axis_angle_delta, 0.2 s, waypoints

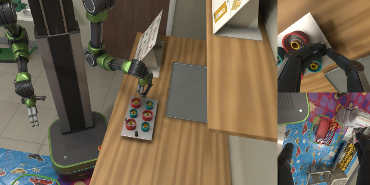R 173 -220 784, 34 0 -94, 94 0 34, 126, tips 0 -75 146, 12 74 147, -12 74 147. L 276 411 910, 1 0 -100, -44 90 0, 7, tips 0 13 145, 12 -11 146, -12 -12 147. Base. Camera 1271 18 2012, -66 23 -72, 31 95 3

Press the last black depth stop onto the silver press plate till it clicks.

right position: 0.0 0.0 0.0; rotation: 0.27 -0.96 -0.10 0.2; index: 0.0 0.0 0.0; middle: 0.0 0.0 0.0
left position: 0.0 0.0 -0.2; rotation: -0.24 0.65 -0.72 0.7; gripper: 0.0; thumb: 0.0 -0.6 -0.2; index: 0.0 0.4 -0.1; middle: 0.0 0.6 -0.2
base: 0.0 0.0 0.0
